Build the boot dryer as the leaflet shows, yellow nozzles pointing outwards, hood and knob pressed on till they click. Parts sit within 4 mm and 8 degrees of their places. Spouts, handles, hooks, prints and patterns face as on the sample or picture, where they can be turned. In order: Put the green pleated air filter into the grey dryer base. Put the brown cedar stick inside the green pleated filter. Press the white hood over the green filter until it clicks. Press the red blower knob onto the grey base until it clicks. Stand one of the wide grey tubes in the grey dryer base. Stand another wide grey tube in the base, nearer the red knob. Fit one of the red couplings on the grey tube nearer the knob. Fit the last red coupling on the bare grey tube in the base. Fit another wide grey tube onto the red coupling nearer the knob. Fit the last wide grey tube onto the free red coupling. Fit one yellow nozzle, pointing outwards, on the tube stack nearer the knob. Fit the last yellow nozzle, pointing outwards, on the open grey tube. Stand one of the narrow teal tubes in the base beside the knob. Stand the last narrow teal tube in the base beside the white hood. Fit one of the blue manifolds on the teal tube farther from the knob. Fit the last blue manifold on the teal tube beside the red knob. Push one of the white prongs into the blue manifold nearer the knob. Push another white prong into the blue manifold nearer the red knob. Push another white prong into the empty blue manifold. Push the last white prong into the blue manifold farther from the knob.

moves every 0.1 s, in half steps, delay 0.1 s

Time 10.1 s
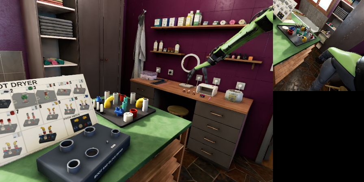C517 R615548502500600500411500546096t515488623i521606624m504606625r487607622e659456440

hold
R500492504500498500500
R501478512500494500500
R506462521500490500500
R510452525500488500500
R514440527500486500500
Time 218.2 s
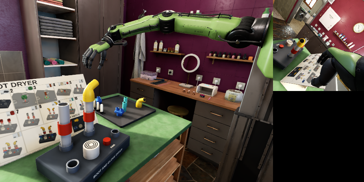C517 R454528438477597493455483413059t515510624i521583625m504584626r487584622e543466460

R557514539505466485500
R561514552504468487500e500522504
R563518562506470487500
R562526573505474489500
R563538580504480491500
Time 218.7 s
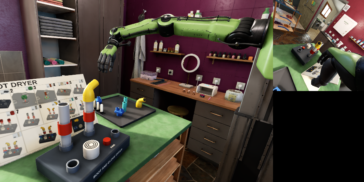C517 R470532450492599494480492402059t515510624i521583625m504584626r487584622e543470461

R561544579505482494500
R561548575504482495500
R564552569504482495500
R566554566504482495500
R567554564504486497500
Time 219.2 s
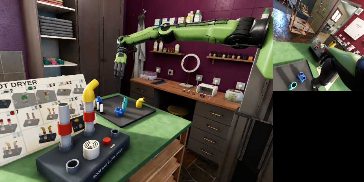C517 R487544470498600496497496400059t515510624i521583625m504584626r487584622e547479467

R566552566504490497500
R567552568
R567552568503502499500
R565552568503508499500
R563554562503514499500
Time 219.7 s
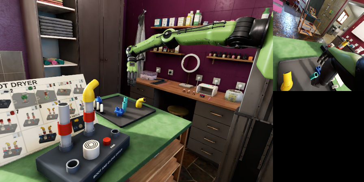C517 R504558488500600498504498400059t515510624i521583625m504584626r487584622e554486476

R549554546503522499500
R529552528503528499500
R513542511500524500500
R504528502500518500500
R500514500500510500500
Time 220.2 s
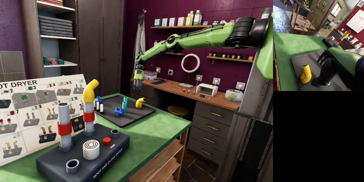C517 R515572498500600500486500401059t515510624i521583625m504584626r487584622e563492483

R498504499
hold
hold
R501512498500506500500
R503526499500514500500
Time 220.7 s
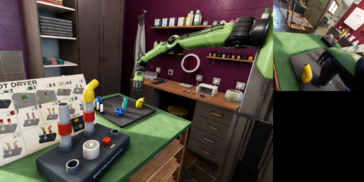C517 R515574498500600500481500402059t515510624i521583625m504584626r487584622e564492483

R504538500500522500500
R503542499500526500500
R501544498500528500500
R500546500500530500500
R500546500500532500500
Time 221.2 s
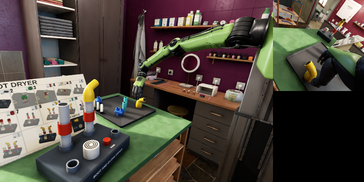C517 R516584498500600500460500408059t515510624i521583625m504584626r487584622e568496485

R500542500500530500500
R499536502500526500500
R500530500502522501500
R500528500500520500500
R500524500500518500500
